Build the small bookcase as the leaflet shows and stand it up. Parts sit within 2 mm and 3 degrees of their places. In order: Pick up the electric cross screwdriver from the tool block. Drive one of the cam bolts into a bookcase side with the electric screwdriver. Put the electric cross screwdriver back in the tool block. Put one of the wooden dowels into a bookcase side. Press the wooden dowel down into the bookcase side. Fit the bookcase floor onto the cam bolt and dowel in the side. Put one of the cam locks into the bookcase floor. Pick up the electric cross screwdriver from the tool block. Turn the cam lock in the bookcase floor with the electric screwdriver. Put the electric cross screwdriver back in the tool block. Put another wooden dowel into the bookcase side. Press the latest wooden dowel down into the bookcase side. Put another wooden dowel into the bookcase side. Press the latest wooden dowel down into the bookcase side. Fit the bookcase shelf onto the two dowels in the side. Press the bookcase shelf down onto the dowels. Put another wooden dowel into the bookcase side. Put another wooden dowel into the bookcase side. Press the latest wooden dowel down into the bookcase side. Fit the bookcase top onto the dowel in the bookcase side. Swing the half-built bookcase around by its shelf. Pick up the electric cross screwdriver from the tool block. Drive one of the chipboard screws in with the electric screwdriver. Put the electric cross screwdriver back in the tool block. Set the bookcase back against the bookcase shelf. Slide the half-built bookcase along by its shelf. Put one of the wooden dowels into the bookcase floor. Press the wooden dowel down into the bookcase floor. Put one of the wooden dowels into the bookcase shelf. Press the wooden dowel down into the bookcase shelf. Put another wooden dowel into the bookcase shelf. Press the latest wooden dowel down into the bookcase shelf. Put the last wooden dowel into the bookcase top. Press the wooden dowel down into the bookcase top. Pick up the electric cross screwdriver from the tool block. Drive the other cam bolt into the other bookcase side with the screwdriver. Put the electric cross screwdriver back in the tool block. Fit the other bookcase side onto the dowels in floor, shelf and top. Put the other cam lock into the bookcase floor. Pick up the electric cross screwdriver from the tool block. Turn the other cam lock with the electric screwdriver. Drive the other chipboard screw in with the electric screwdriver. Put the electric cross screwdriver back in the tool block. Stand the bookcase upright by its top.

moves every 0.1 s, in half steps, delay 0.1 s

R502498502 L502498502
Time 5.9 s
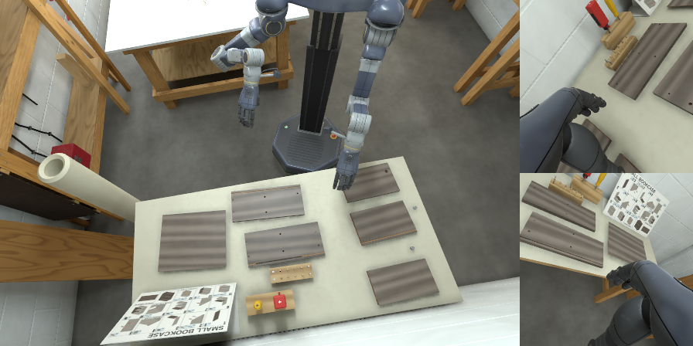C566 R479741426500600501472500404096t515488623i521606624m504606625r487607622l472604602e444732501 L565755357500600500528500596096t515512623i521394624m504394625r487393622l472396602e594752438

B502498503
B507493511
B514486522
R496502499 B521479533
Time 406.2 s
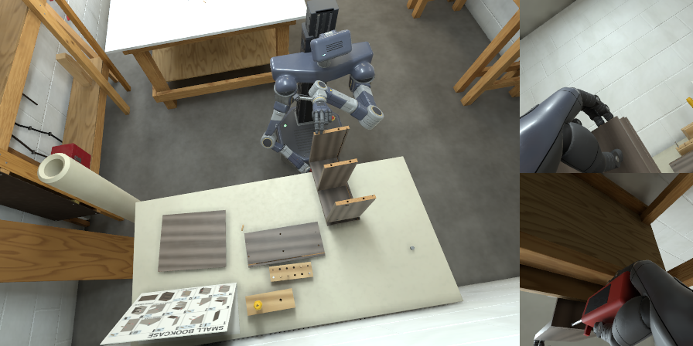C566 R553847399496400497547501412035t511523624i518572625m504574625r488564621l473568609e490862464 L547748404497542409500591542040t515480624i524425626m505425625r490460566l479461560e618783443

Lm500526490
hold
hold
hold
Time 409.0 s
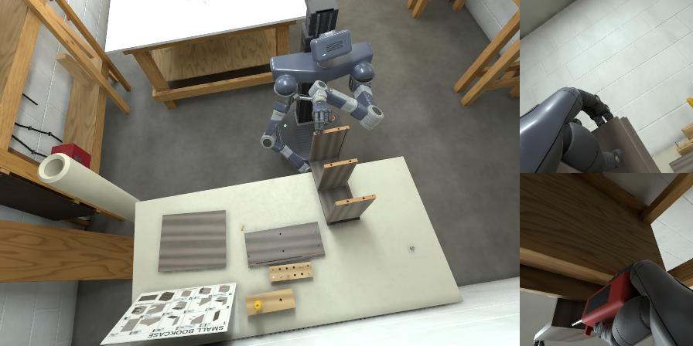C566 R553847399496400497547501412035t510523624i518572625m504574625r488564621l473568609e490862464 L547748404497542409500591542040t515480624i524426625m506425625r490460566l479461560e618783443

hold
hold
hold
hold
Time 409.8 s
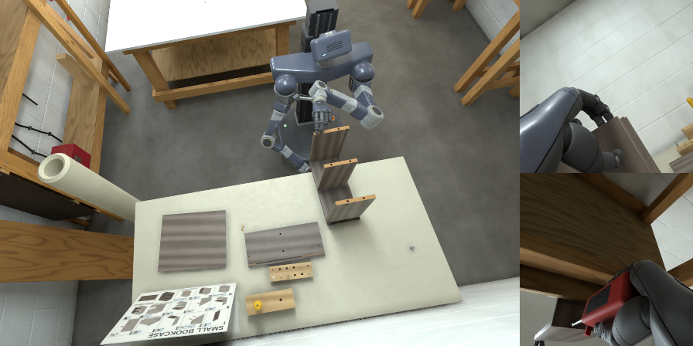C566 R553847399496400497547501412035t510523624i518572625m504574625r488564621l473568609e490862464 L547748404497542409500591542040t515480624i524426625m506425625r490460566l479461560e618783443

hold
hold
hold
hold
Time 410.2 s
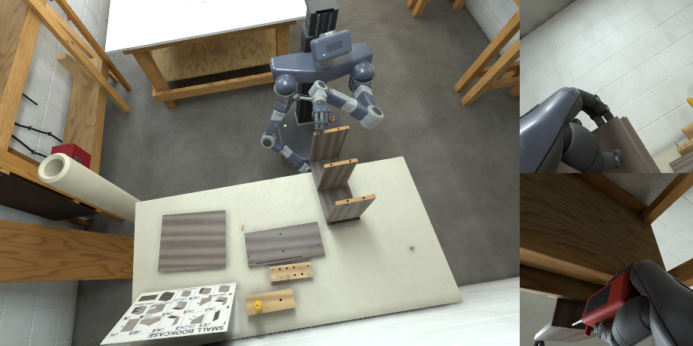C566 R553847399496400497547501412035t510523624i518572625m504574625r488564621l473568609e490862464 L547748404497542409500591542040t515480624i524426625m506425625r490460566l479461560e618783443

hold
hold
R502484500
hold
hold
Lm500524492
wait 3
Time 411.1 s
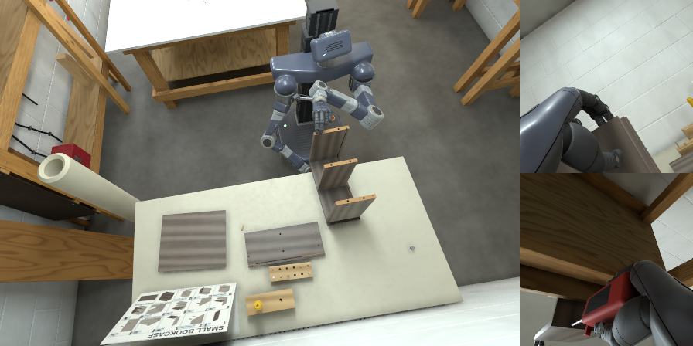C566 R553846399496400497547501412035t510523623i518572625m504574625r488564621l473568609e490862464 L548748404497542409500591542040t515480624i524426625m508425625r490460566l479461560e618783443

R500488498 Lm498525491
R500494500 Li497520495
R502502500
R502508500
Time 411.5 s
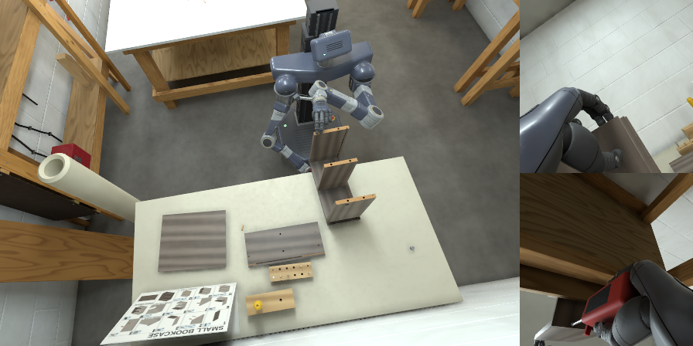C566 R553847399496400497547501412035t511523624i518572625m504574625r488564621l473568609e490862464 L547748405497542409500591542039t515480624i523426625m507426625r490460566l479461560e618783443

R502508500
Lm498523492
Rt507550474r500499500
Li498517496m499522493
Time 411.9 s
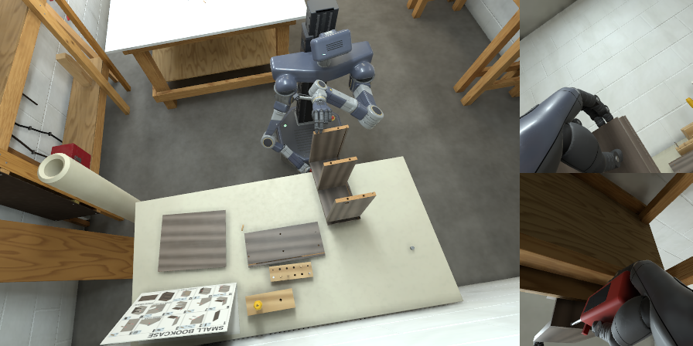C566 R553848399496400497548501412035t513523624i518573625m504574625r488563621l473568609e490862464 L547748405497542409500591542038t515480624i523427625m506427624r490460566l479461560e618783443

hold
Rr500501500 Lm500521493
R501502496
R501502496 Lm499521494
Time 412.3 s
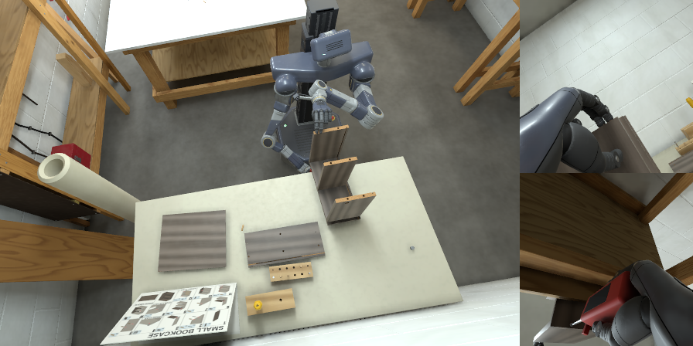C566 R553848399496400496548501412035t513523624i518573625m504574625r487564621l473568609e491862464 L547748405497542409500591542038t515480624i523427625m506427624r490460566l479461560e618783443

Rt507550474r501498500 Li499516497
Lm499520494
hold
Rt506550474r500503500
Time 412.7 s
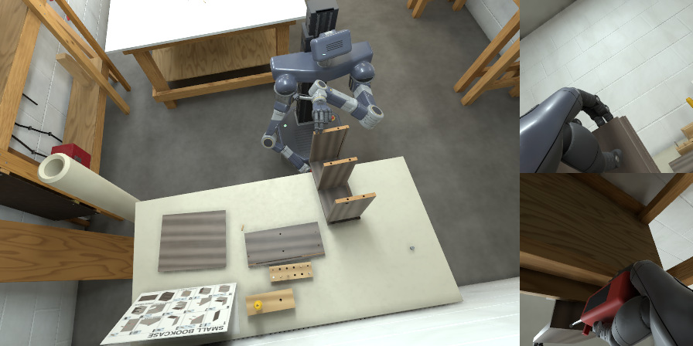C566 R553848398496400496548501412035t512523624i518573625m504574625r488563621l473568609e491862464 L547748405497542409500591542039t515480624i524426625m506426625r490460566l479461560e618783443

hold
Rr500501500 Li498516497m499520494
R502500498r501495498
hold
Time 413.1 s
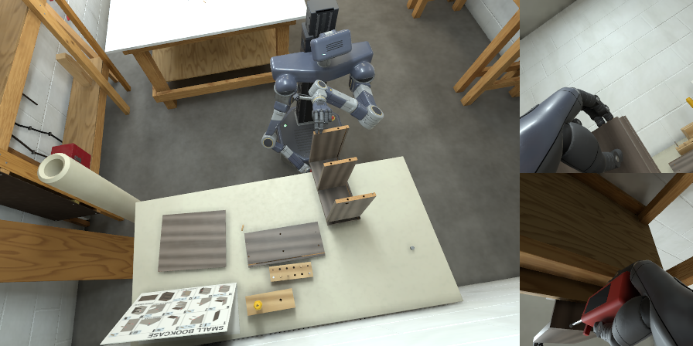C566 R553848398496400496548501412035t511523624i518573625m504574625r488564621l473568609e491862464 L547749405497542409500591542040t515480624i523426625m506426625r490460566l479461560e618783443

Rr501496499
R500498500500500498500 Li499516496m499520494
hold
Rr500499500
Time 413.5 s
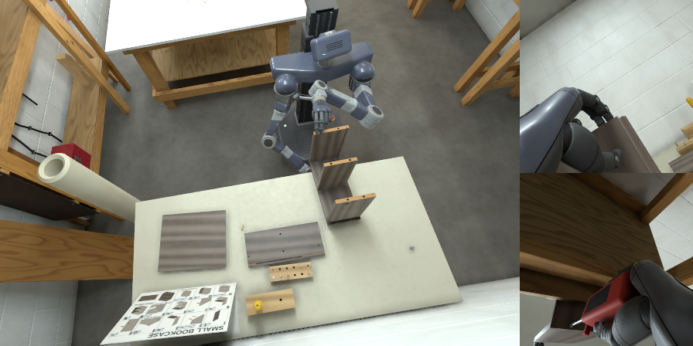C566 R553848398495400497548501412035t511523624i518573625m504574625r488563621l473568609e491862464 L547749405497542409500591542040t515480624i524426625m506426625r490460566l479461560e618783443

R502500498
Rr501500500
hold
R500496500 Li499516497m499520495
R500490500
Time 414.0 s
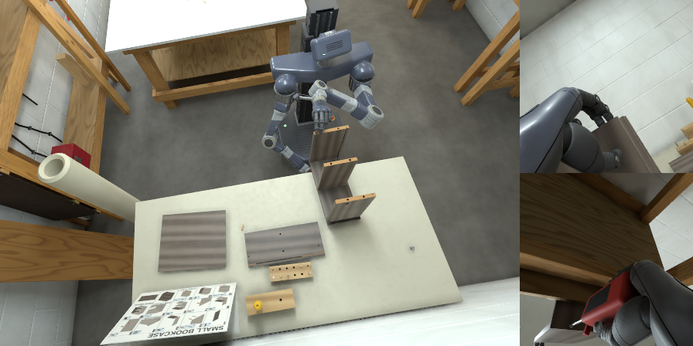C566 R553849398495400496548501412035t511523624i518573625m504574625r488564621l473568609e491862463 L547749405497542409500591542040t515480624i524426625m506426625r490460566l479461560e618783443

R500486498 Lm500520495
R500484498 Li498516497
R500482500t506550474r500498499
R500480500
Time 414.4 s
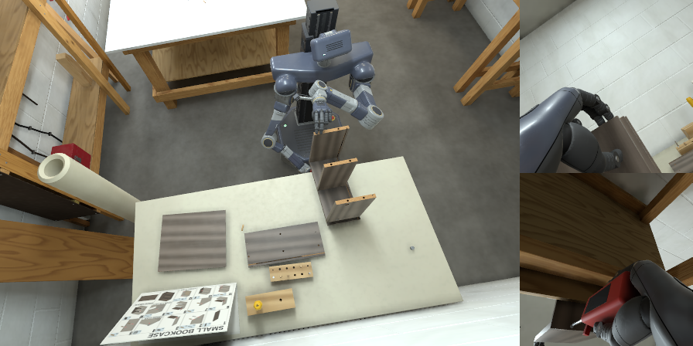C566 R553847398496400496548501412035t511523624i518572625m504574625r488564621l473568609e490862464 L548749405497542409500591542042t515480624i525424626m507424626r490460566l479461560e619783443

R500478500t510551474 Li497519496m499523493
R498478500 Lm498524492
R498478500 Li498521496
Li498522495m499526491
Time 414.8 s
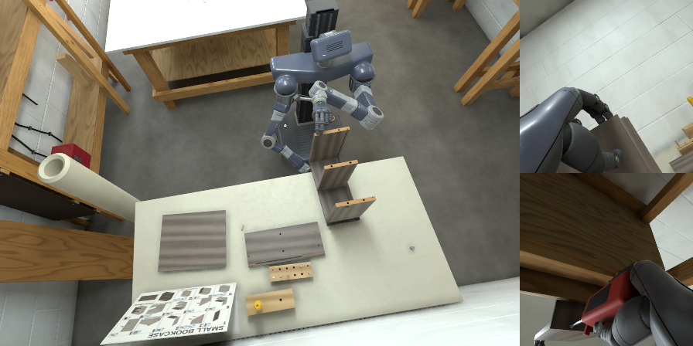C566 R553847398496400496548501412035t512523624i518572625m504574625r487563620l473568609e490862464 L548749404497542410500591543044t515480624i524422626m506422627r490460566l479461560e618783443

hold
Li498523495m499527490
R500480500
R500482500 Li498524494m499527489
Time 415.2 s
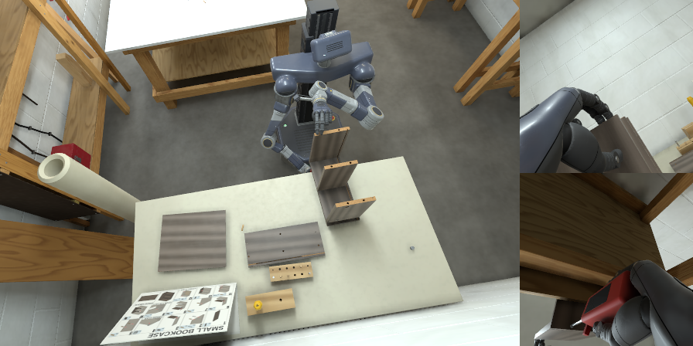C566 R553847398496400497548501412035t512523624i518572625m504574625r487563620l473568609e490862463 L548749404497542410500591542043t515480624i524423626m506422626r490460566l479461560e618783443

Lm499528489
R502484500 Li497524494
L499534494
Li497523494m500527490
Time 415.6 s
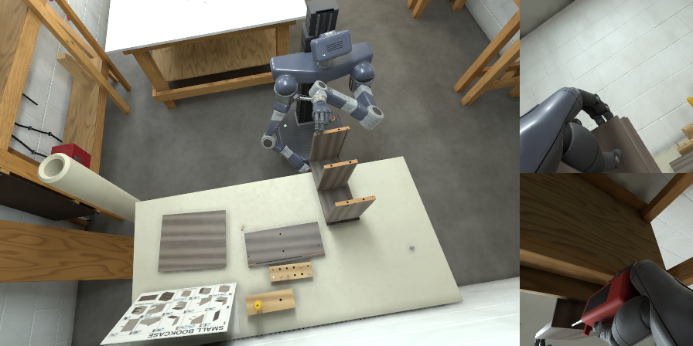C566 R553846398496400498548500412035t509523623i518572625m504574625r487564621l473568609e490862463 L547749404497542409500591542041t515480624i524425625m505424625r490460566l479461560e618783443

R502486500r501495499 Lm500527490
R502484500 Li498524494
hold
Rr500499500 Lm499527490
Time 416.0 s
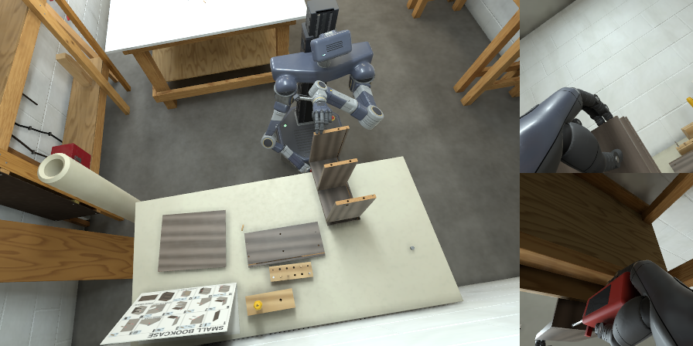C566 R553846398495400497547500412035t509523623i518572625m504574625r488563621l473568609e491862464 L547749404497542409500591542041t515481624i523425625m506425625r490460566l479461560e618783443

R502482498
Lm499527490
hold
hold
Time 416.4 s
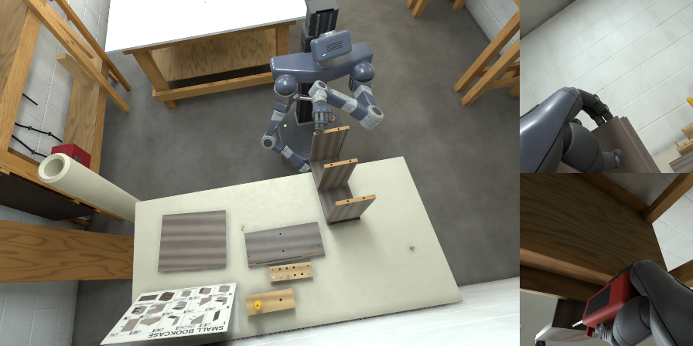C566 R553846398495400497547500412035t508523623i518571625m504574625r487564621l473568609e491862464 L547748404497542409500591542041t515480624i523425625m506425625r490460566l479461560e618783443

Li498524495
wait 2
R502484500
Li498524494
Lm499527491
R502482500
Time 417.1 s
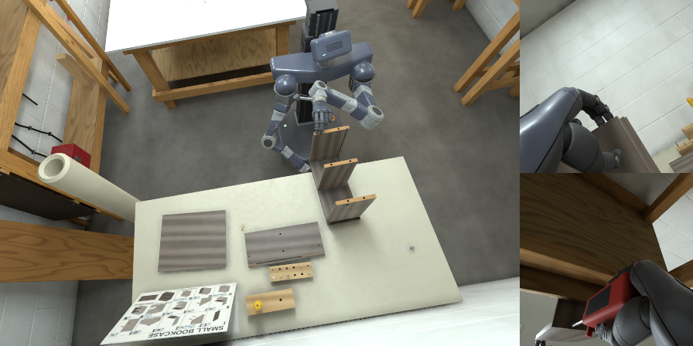C566 R553846398495400497547500412035t508523623i518571625m504574625r487564621l473568609e491862464 L548748404497542409500591542040t515480624i524425626m507425625r490460566l479461560e618783443

hold
hold
Li497524493
hold
hold
Lm499526490
hold
R502484500
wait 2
R502482498 Li497522494
hold
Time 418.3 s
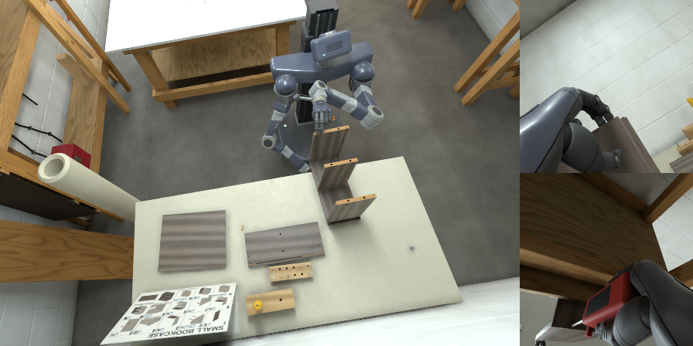C566 R553847398495400497547500412035t508523623i518571625m504574625r487564621l473568609e491862464 L548748404497542409500591542039t515480624i524426625m507426625r490460566l479461560e618783443

hold
Lm498525490
hold
hold
Li498522494
hold
Lm500525491
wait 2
Li498521495m499524491
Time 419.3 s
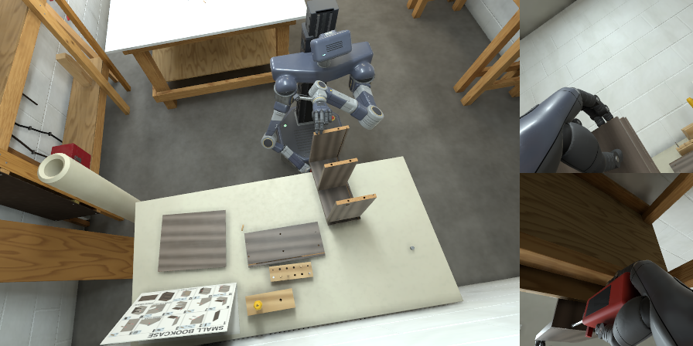C566 R553846398495400497547500412035t508523623i518571625m504574625r487564621l473568609e491862464 L547748404497542409500591542039t515480624i524426625m507426625r490460566l479461560e618783443

R502484500
hold
R502482500
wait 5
Li498521494
hold
hold
hold
R502486500 L501528492i498520495
R502490500 L501522490
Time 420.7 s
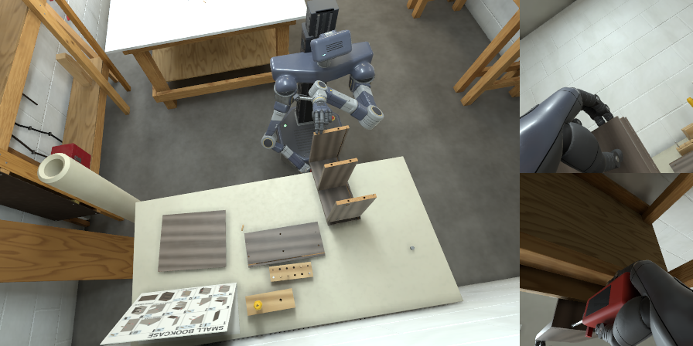C566 R553846398495400497547500412035t508523623i519571625m504574625r487564621l473568609e491862464 L547748404497542409500591542040t515480624i524426625m507426625r490460566l479461560e618782443

R502494498 L501516490
R500498498 L501512490m498522492
R500506500 L501508492i498516496
R502512500 L503502492i498513497m499516494
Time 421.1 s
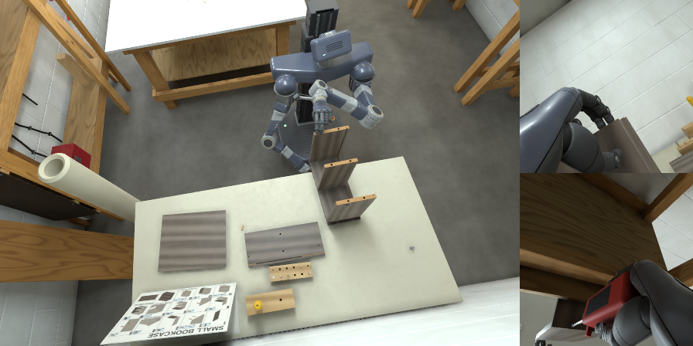C566 R553847398495400498548500412035t509523623i518572625m504574625r487564621l473568609e491862463 L547747403497544410500590544033t515480624i524433624m505433623r490460566l479461560e618782443

R502520500r501500500 L503496494i498510498m500513495
R502526500 L504486497i499506499m500509497
R502528502 L502474502i499502500m500506498
R500528502 L501466506i500498501m501502499
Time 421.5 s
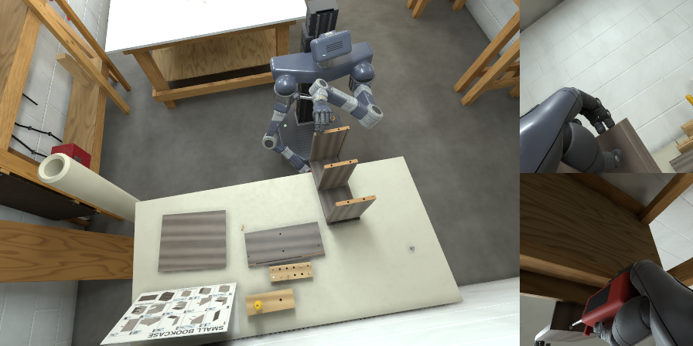C566 R553852398495400497548501412036t511523624i518572625m504574625r488564621l473568609e493863463 L548744402498546411501589546025t515480624i522440623m504441621r490460566l479461560e617780444

R500518502 L501474506i501489502m502490503
Li502488502m502485504
Rt509550474 Li501490502m501486504
L502498502
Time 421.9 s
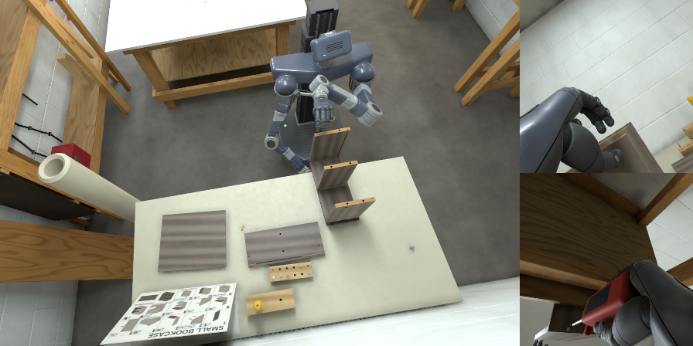C566 R553855398495400496548501412036t511523624i518572625m504574625r488564621l473568609e495864463 L548740402498547412501588547035t515480624i523430625m506431624r490460566l479461560e616778444

Li500498500
hold
R500496502
R501494504 Li500499500
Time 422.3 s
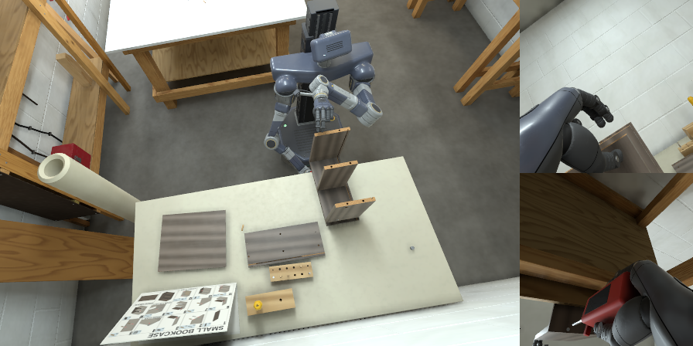C566 R553855398495400496548501412036t511523624i518572625m504574625r488564621l473568609e495864463 L548740402498547412500588547040t515481624i523426625m506426625r490460566l479461560e616778444

hold
Rt508550474
hold
hold
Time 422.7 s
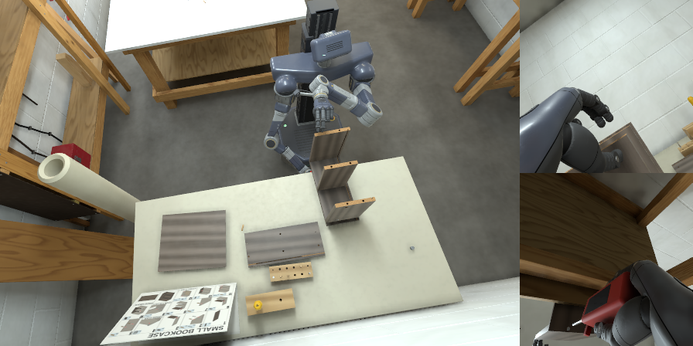C566 R553855398495400496548501412035t510523623i518572625m504574625r488564621l473568609e495864463 L548740402498547412501589547040t515481624i523426625m506426625r490460566l479461560e616778444

Le496510497
L501498504e474540489
Le454562488
Le445568493
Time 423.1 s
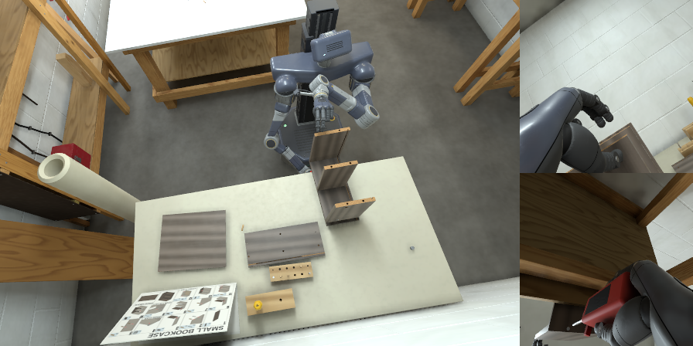C566 R553855398495400496548501412035t510523623i518572625m504574625r488564621l473568609e495864463 L547740402498547412501588547040t515481624i523426625m506426625r490460566l479461560e610785443

Le439568500
Le438564506
Le439562512
Le436558519
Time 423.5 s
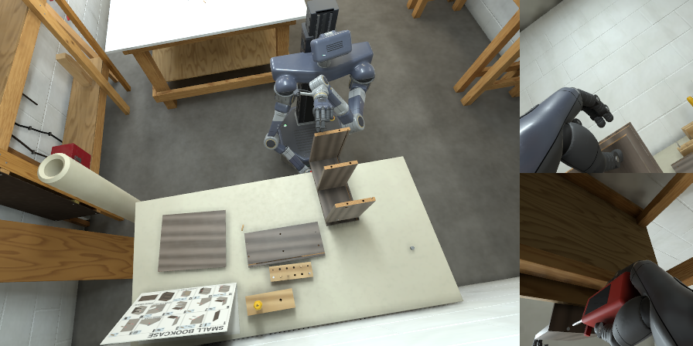C566 R553855398495400496548501412035t510523623i518572625m504574625r488564621l473568609e495864463 L548740402498547412501588547040t515481624i523426625m506426625r490460566l479461560e597799444

Le433552527
L502498502e434548533
Rt508550474r500499500 Le431544542
R499502508 L500496514e439528540
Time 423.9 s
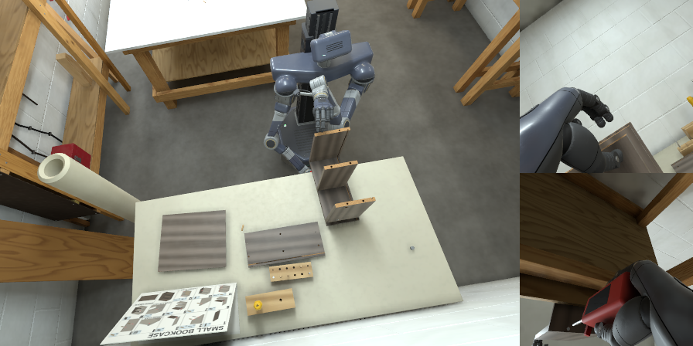C566 R553855398496400496548501412035t509523623i518572625m504574625r488564621l473568609e495863463 L548740402498547412501588547040t515481624i523426625m506426625r490460566l479461560e582809452

R497512521498500502500 L497488537e459504528
R493516537 L496476557e472480518
R486506562496502503500t508550474r500501500 L494474563
R483496581496502503500 L495480553500500500500
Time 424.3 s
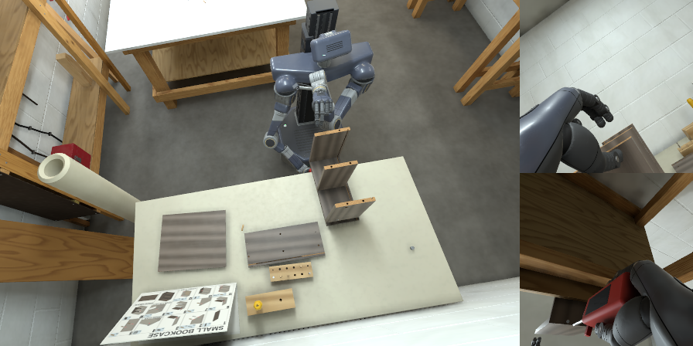C566 R551858406497400498548501412035t509523623i518572625m504574625r487564621l473568609e492865468 L546736412498547412501589547040t515481624i523426625m506426625r490460566l479461560e574807457

R481494585497502504500 L498488529
R482496579r501497499
R486496564496500503500
R490494546 L502500502
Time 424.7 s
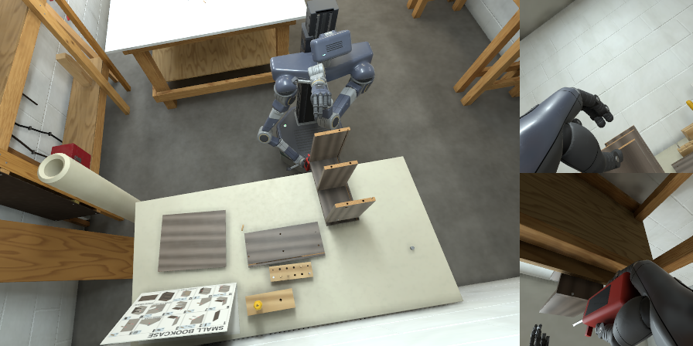C566 R548857423500400499547501412035t508523623i518572625m504574625r487564621l473568609e483865477 L546735415498547412501588547040t515481624i523426625m506426625r490460566l479461560e573806458

R495496523
hold
hold
R502496502498500500500
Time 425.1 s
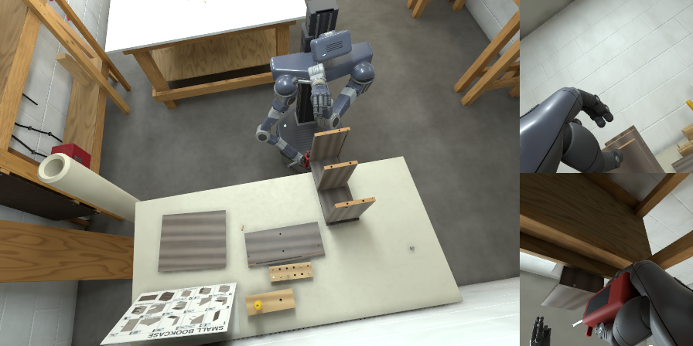C566 R547857426500400499547500412035t508523623i518572625m504574625r487564621l473568609e482865478 L546735415498547412501588547040t515481624i523426625m506426625r490460566l479461560e573806458

hold
R502490502e500492500 L503492504e500494500
R500480502e500482500 L503482504e500484500
R500472502e500474500 L503474504e500476500
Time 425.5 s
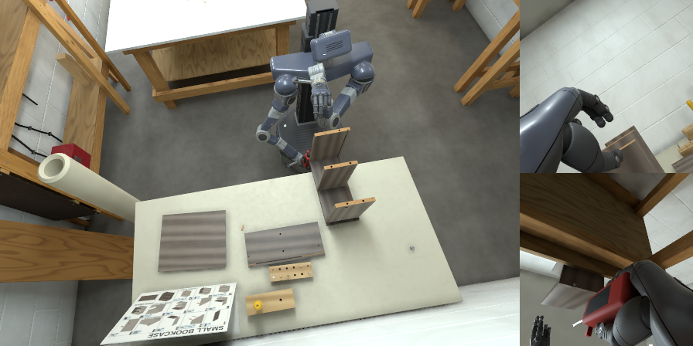C566 R547855426500400500547500412035t508523623i518572625m504574625r487564621l473568609e482863478 L546733415498547412501588547040t515481624i523426625m506426625r490460566l479461560e573804458

R500466502e500466500 L502466502e500468500
R502458502e500460500 L502458502e500460500
R502448502e496456501 L503452504e500452500
R500444502e494456499 L501448504e498450500
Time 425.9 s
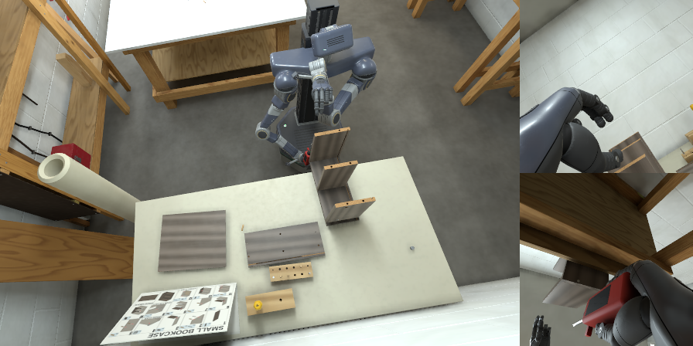C566 R547847426500400500547500412035t508523623i518572625m504574625r487564621l473568609e481855478 L546725415498547412501588547040t515481624i523426625m506426625r490460566l479461560e573795458

R500452500e496458499 L500452502e500456500
R500458500e500460500 L502460502e500462500
R502458502e500460500 L502460502e500462500
R502456502e500460500 L503458504e500460500
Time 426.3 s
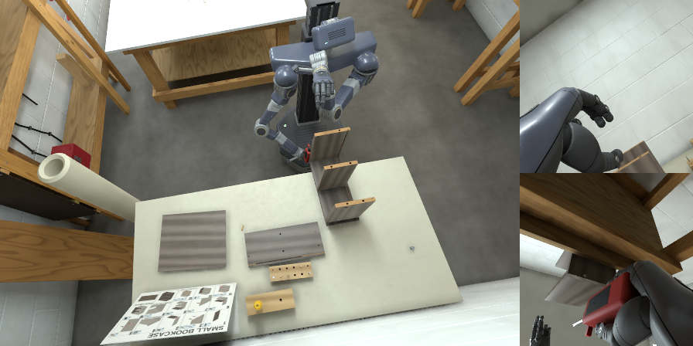C566 R547837426500400500547500412035t508523623i518572625m504574625r487564621l473568609e481846478 L546715415498547412501588547040t515481624i523426625m506426625r490460566l479461560e573786458

R500458502e500460500 L503460504e502462500
R500456502e500458500 L503460504e502460500
R502454502e500458500 L502456502e500458500
R502456502e500458500 L503458504e500460500
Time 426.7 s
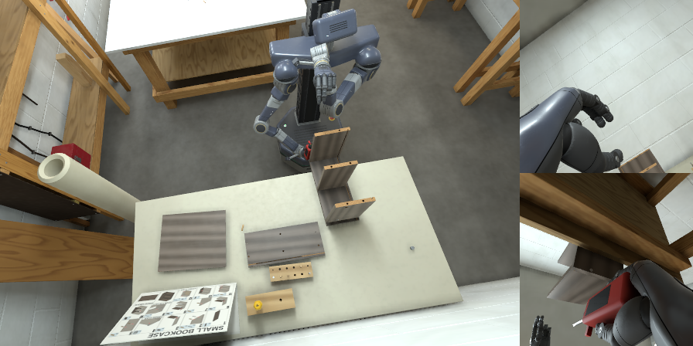C566 R547828426500400500547500412035t508523623i518572625m504574625r487564621l473568609e481836478 L546706415498547412501588547040t515481624i523426625m506426625r490460566l479461560e573777458

R500456502e500458500 L501458504e500458500
R500458502e500458500 L501458504e502460500
R500456502e500458500 L503456504e500458500
R502454502e500458498 L502456502e500458500
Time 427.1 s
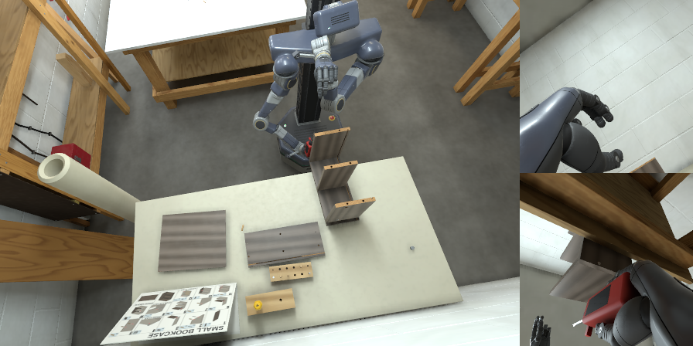C566 R547819426500400500547500412035t508523623i518572625m504574625r487564621l473568609e481827478 L546697415498547412501588547040t515481624i523426625m506426625r490460566l479461560e573767458

R502456502e500458500 L502458502e502460500
R502458502e500458500 L503460504e502460500
R500456502e500458500 L503458504e502460500
R500454502e498458500 L503456504e500458500
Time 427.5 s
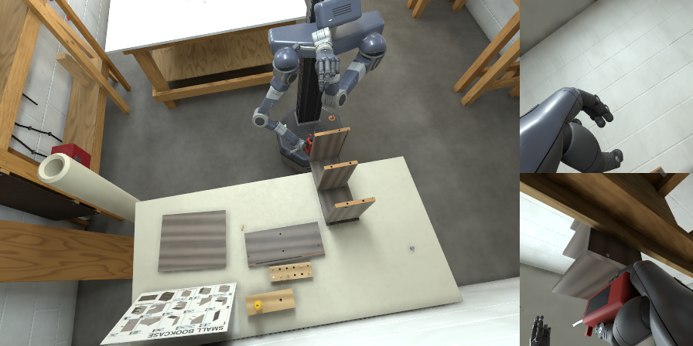C566 R547810426500400500547500412035t508523623i518572625m504574625r487564621l473568609e481818478 L546688415498547412501588547040t515481624i523426625m506426625r490460566l479461560e573758458

R500456502e498458500 L503458504e500460500
R502456502e500458500 L503458504e500460500
R502454502e500458500 L502456502e500458500
R503456504e500458500 L503458504e502460500
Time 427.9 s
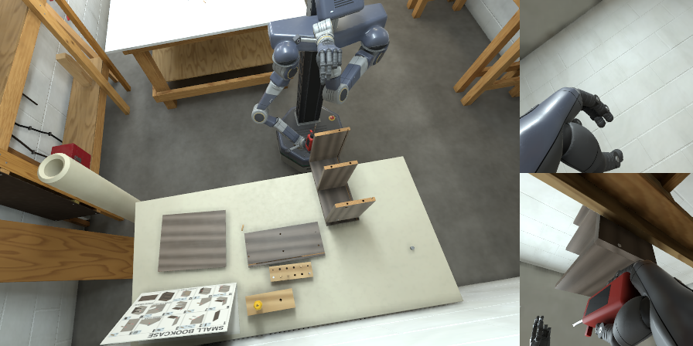C566 R547800426500400500547500412035t508523623i518572625m504574625r487564621l473568609e481809478 L546678415498547412501588547040t515481624i523426625m506426625r490460566l479461560e573749458

R500456502e500458500 L503458504e502460500
R500458502e502458500 L503460504e502462500
R502466502e506460501 L502468502e502468498
R502476502e506472499 L503478504e502478498
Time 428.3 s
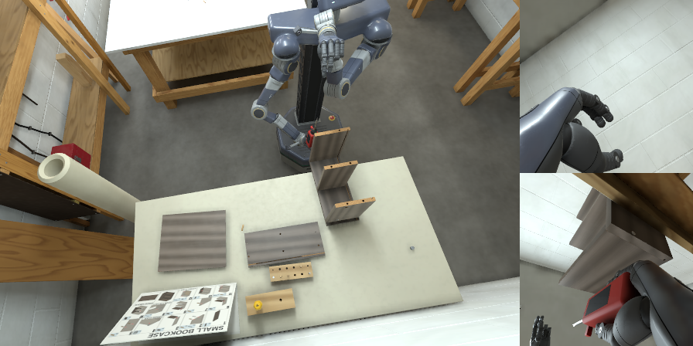C566 R547792426500400500547500412035t508523623i518572625m504574625r487564621l473568609e482800478 L546670415498547412501588547040t515481624i523426625m506426625r490460566l479461560e573741458

R502484502e502486500 L503486504
Re500496500
R500494502
hold
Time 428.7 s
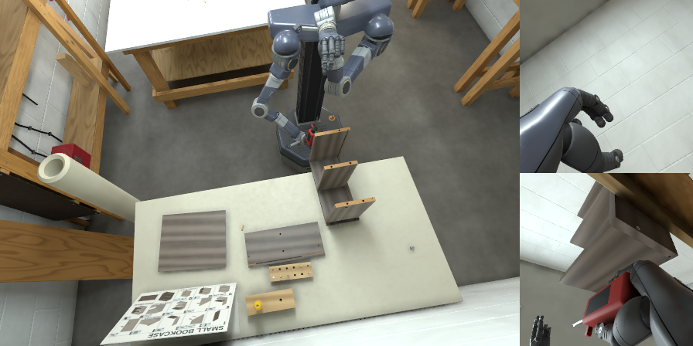C566 R547791426500400500547500412035t508523623i518572625m504574625r487564621l473568609e482798478 L546669415498547412501588547040t515481624i523426625m506426625r490460566l479461560e573739458

hold
R494480499503502492500 L530510498506500497500
R483464494505504479500 L562524494514500496500
R475454491506504471500 L586534491518502496500
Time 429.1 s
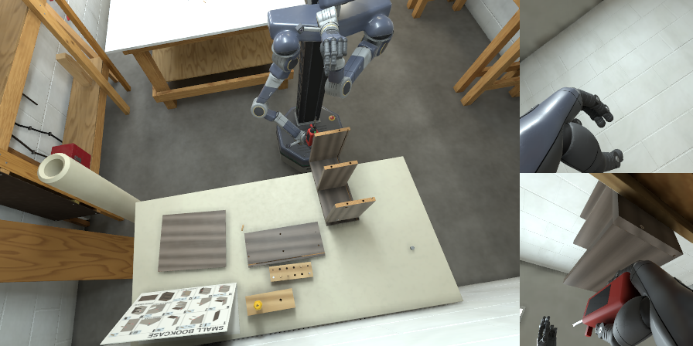C566 R545787425492400498546498411035t508523623i518572625m504574625r487564621l473568609e482798479 L552672414499551414502586551040t515481624i523426625m506426625r490460566l479461560e575740456

R466450490508502467500 L595542487519502493500
R462452489507502465500 L599546485519502493500
R460454487507502463500 L597546483519502493500
R458460487509500462500 L594550479517502494500
